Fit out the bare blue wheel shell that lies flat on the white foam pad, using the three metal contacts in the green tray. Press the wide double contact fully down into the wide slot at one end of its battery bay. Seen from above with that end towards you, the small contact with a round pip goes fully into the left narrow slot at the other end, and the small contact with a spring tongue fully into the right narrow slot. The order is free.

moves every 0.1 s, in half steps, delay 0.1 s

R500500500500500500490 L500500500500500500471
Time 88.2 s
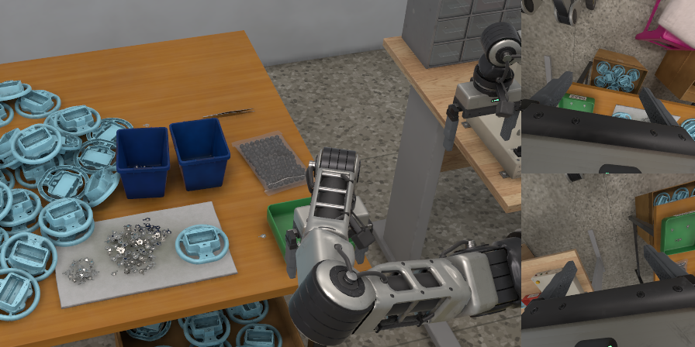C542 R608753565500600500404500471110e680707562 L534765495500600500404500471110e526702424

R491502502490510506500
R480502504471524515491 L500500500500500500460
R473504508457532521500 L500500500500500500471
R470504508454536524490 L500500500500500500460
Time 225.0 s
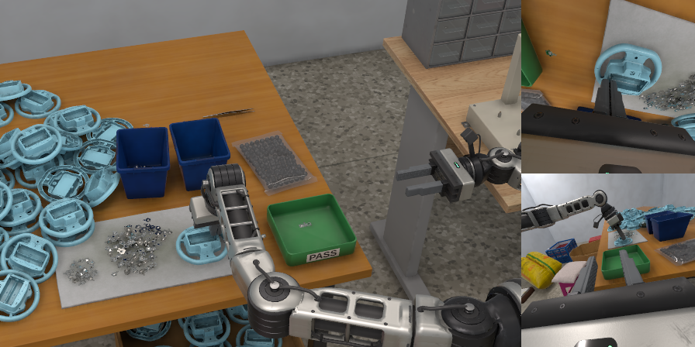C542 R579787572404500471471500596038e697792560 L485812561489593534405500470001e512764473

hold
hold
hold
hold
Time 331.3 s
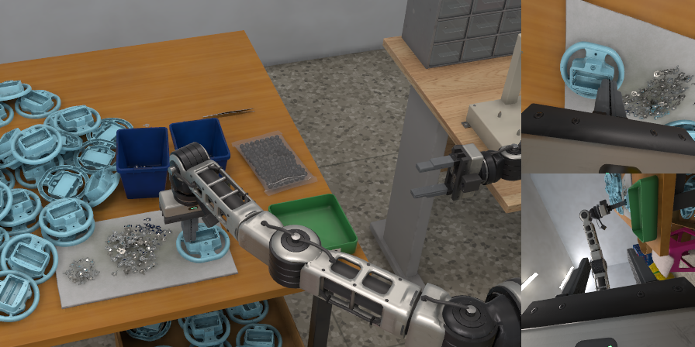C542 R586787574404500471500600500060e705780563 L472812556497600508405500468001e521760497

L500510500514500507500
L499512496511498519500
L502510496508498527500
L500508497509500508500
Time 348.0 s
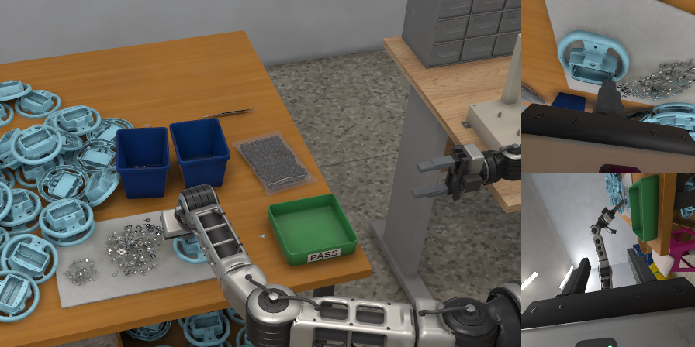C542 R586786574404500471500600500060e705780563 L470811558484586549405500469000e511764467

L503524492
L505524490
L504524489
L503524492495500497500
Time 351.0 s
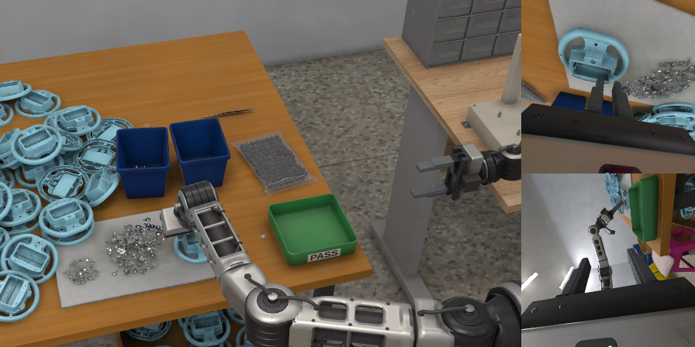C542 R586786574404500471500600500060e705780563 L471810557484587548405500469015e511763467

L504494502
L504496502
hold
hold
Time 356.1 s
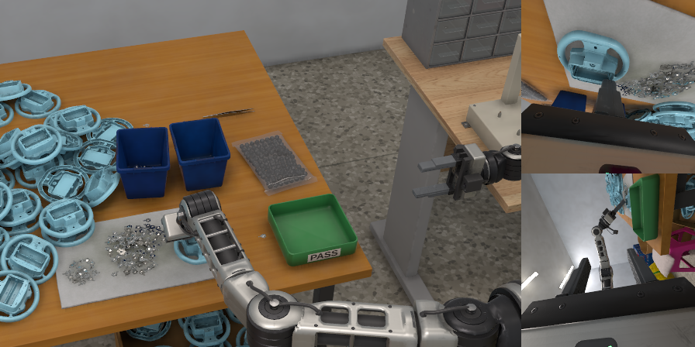C542 R587786574404500471499600500060e705780563 L471811557482583552405500469000e511765464

hold
hold
hold
hold
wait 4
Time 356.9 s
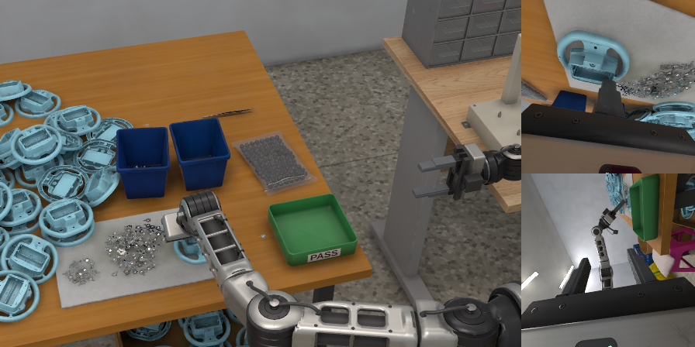C542 R587786574404500471499600500060e705780563 L471811557482583552405500469000e511765464

hold
hold
hold
hold
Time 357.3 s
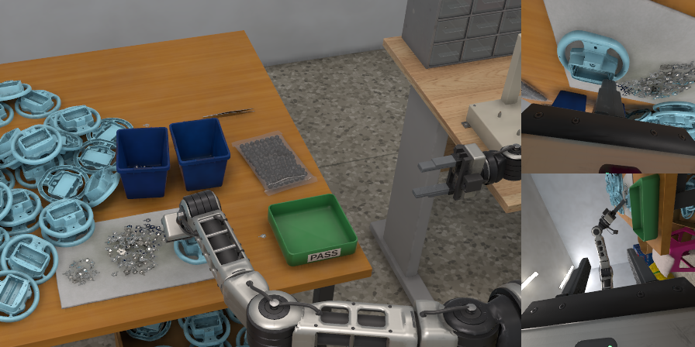C542 R587786574404500471499600500060e705780563 L471811557482583552405500469000e511765464

hold
hold
hold
hold
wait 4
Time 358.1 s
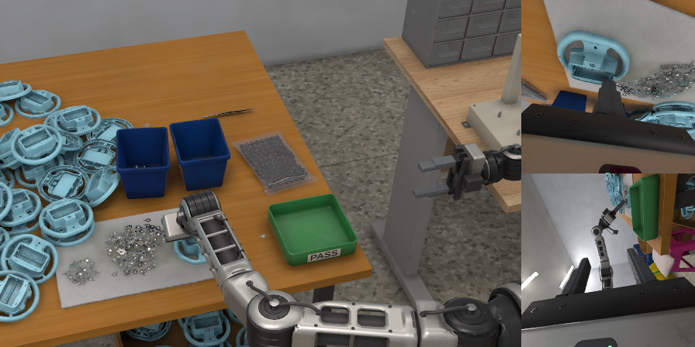C542 R587786574404500471499600500060e705780563 L471811557482583552405500469000e511765464

hold
hold
hold
hold
L500558494
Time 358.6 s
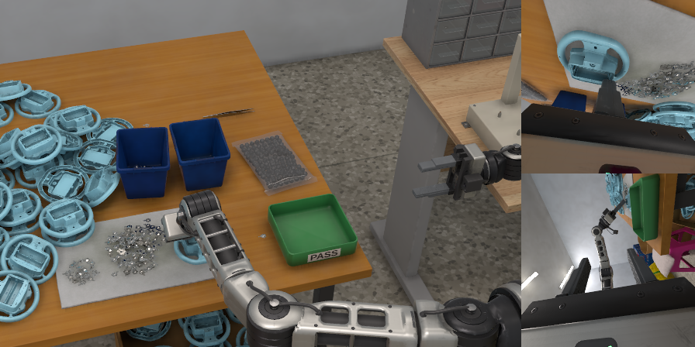C542 R587786574404500471499600500060e705780563 L471811557482583552405500469000e511765464

L500548494
L500536497
L500524497
L499514498e501494510
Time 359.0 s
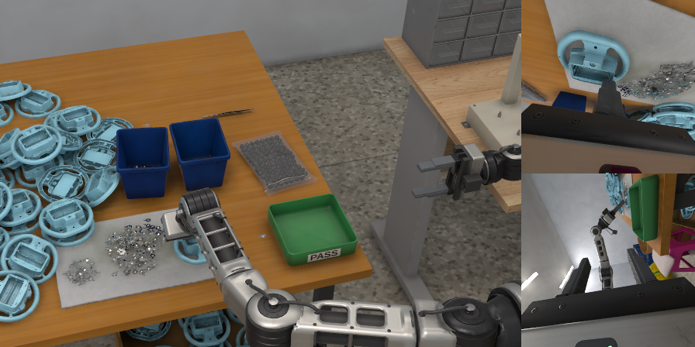C542 R586786574404500471500600500060e705780563 L471811557483585550405500469000e511765465

L499502498e501492507
L500496500e500492506
L500492500496500498500
L500494500488500495500
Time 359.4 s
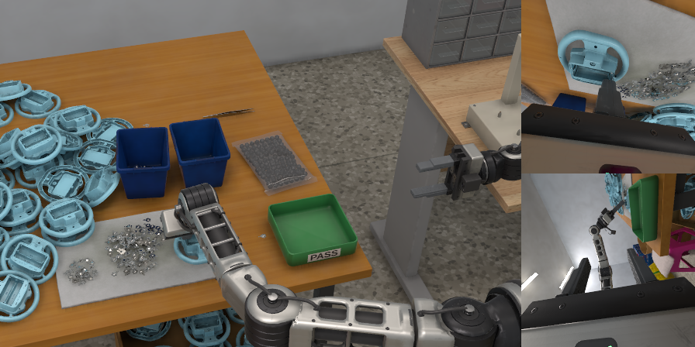C542 R586786574404500471500600500060e705780563 L470811557484587547405500469000e511763467

L500500500478500493510
L500504500471500491507
L500504500469500492500
L500504500471500491504
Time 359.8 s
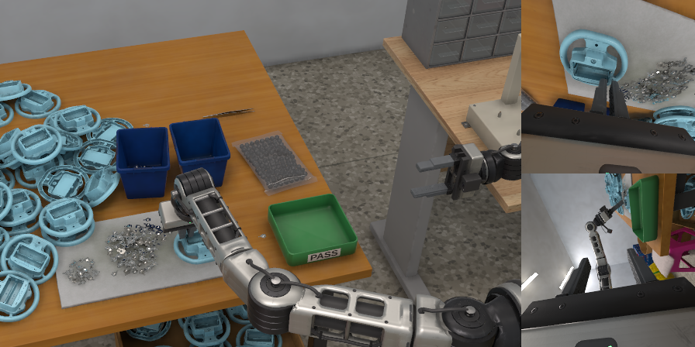C542 R586786574404500471500600500060e705780563 L470810557489593535405500469004e513762476

L500504500472500492500
L502502499482500495500
hold
L499504498
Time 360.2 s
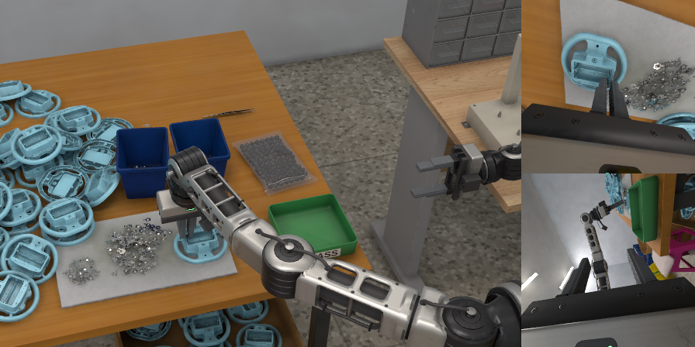C542 R586786574404500471500600500060e705780563 L471811557495599517405500469006e518760492

L498508501
L498510501
L500510500
hold
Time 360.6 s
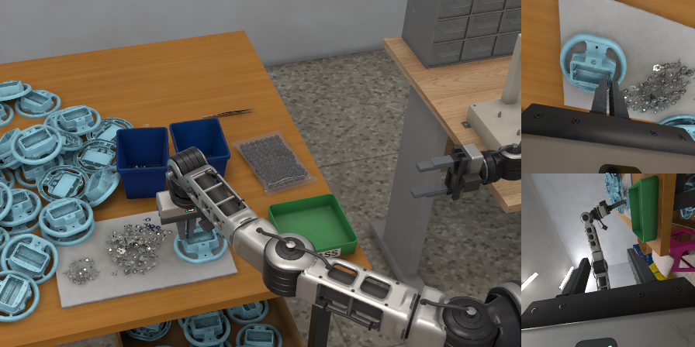C542 R586786574404500471500600500060e705780563 L470812557495599516405500469006e518761492

hold
hold
hold
hold
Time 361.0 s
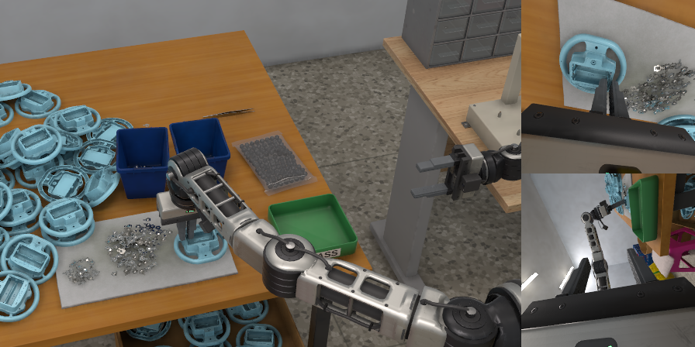C542 R586786574404500471500600500060e705780563 L471812557495598517405500469006e518761492

hold
hold
hold
hold
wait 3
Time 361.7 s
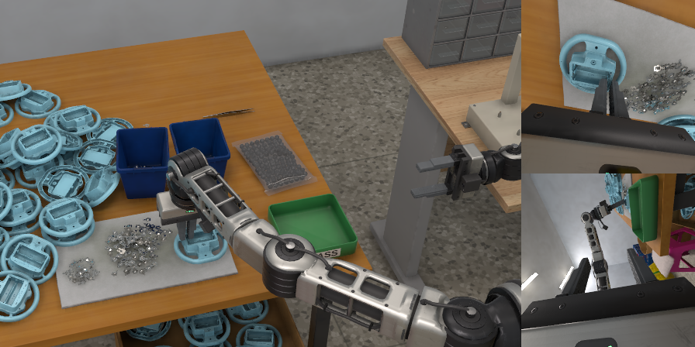C542 R586786574404500471500600500060e705780563 L471812557495598517405500469006e518761492

hold
hold
hold
hold
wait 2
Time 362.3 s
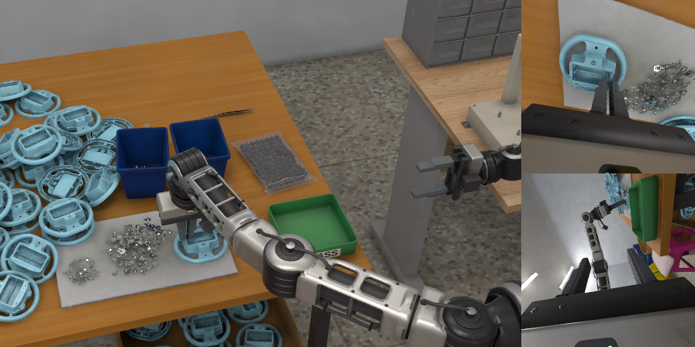C542 R586786574404500471500600500060e705780563 L471812557495598517405500469006e518761492

hold
hold
hold
hold
